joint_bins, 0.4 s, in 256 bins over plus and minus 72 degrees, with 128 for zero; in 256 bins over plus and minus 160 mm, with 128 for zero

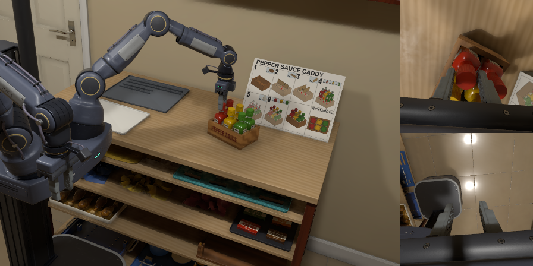R joints -49 1 -61 111 -20 66 -4, 350 -330 241, 0 0 -100, 0 -100 0, 40. L joints 34 37 -1 64 -17 68 152, 479 547 144, 0 0 -100, -4 100 0, 37. Torso joints 583. Base. Camera 984 -1031 962, -30 81 -50, 92 39 7

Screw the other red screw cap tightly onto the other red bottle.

128 128 128 128 128 128 128 93 126 128 125 128 130 128 140 0 128 128 128 128
